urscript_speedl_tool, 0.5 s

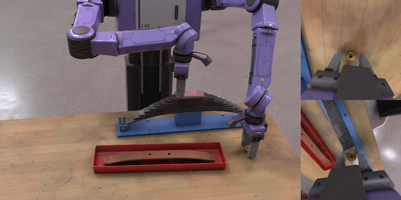R 114 727 1189, 0 100 1, 15 -1 99, 39. L 351 878 1039, 0 100 1, 14 1 -99, 54. Base. Camera 894, 0 55 84, 100 0 0

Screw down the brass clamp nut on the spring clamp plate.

speedl(in_tool([0.000, 0.001, 0.000, 0.00, 0.00, 0.22]), a=5) # right
rq_move(254) # right
speedl(in_tool([0.000, 0.000, 0.000, 0.00, 0.00, 0.00]), a=5) # left
rq_move(109) # left
set_base([0.000, 0.000, 0.000])
